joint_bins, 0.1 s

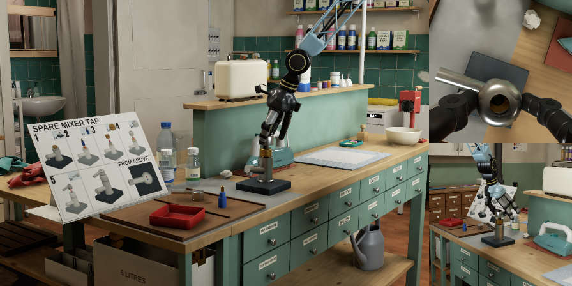R joints -20 29 1 111 -8 18 98, 731 245 184, 37 10 -92, 35 -94 4, 43, tips 0 -36 175, 30 99 175, 0 31 178, -30 95 176. Torso joints 570. Camera -391 1740 482, 66 -73 -17, -74 -67 0

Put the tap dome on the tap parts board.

128 123 130 125 129 138 125 48 128 128 128 128 127 129 128 128 128 128 128 128 128
